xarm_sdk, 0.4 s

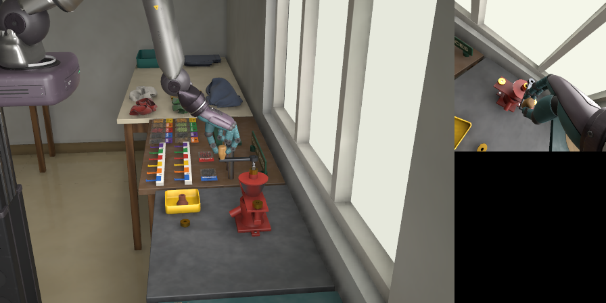R 539 21 247, 5 3 -100, 100 -1 5, 15, tips 15 29 124, 25 59 126, 6 61 125, -10 43 56, -22 42 50. Base. Camera 423 -1215 751, 10 92 -38, 99 -10 0
arm.set_servo_cartesian([538.8, 21.2, 247.3, 177.3, -1.7, 89.7])
arm.set_gripper_position(137)
arm.move_thumb(15.1, 29.3, 124.1)
arm.move_index(24.6, 58.5, 125.9)
arm.move_middle(6.3, 61.0, 125.2)
arm.move_ring(-10.0, 43.1, 55.6)
arm.move_little(-21.9, 42.1, 50.5)
base.move(0.0, 0.0, 0.0)

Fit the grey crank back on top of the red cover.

arm.set_servo_cartesian([539.9, 21.2, 236.4, 176.9, -1.9, 89.7])
arm.set_gripper_position(9)
arm.move_thumb(17.5, 44.3, 120.1)
arm.move_index(22.5, 50.1, 122.9)
arm.move_middle(5.9, 54.6, 122.4)
arm.move_ring(-10.3, 42.5, 55.7)
arm.move_little(-21.5, 42.1, 50.4)
base.move(-0.1, -0.1, 0.0)
